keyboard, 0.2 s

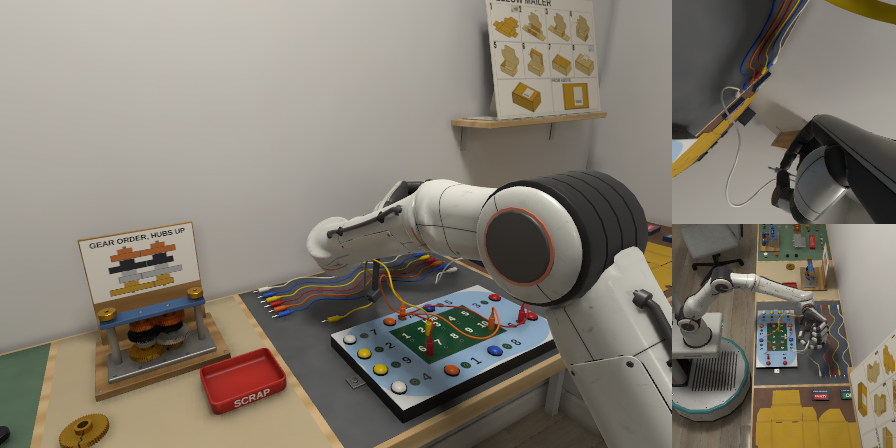R 252 246 788, 99 -13 -2, 2 -1 100, 0, tips 25 53 155, 26 77 157, 9 62 94, -14 59 85, -31 58 76. Base. Camera 419, -1 31 95, 100 3 0

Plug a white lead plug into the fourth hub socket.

-
